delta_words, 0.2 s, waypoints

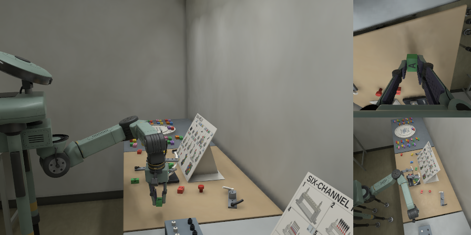R -80 556 1143, 2 98 21, -100 1 8, 23. Base. Camera 1478, 0 20 98, 100 2 0

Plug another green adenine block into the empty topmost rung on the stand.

R right 7 up 19 away 25 tipnear 1 ccw 7 close 23 B500500500
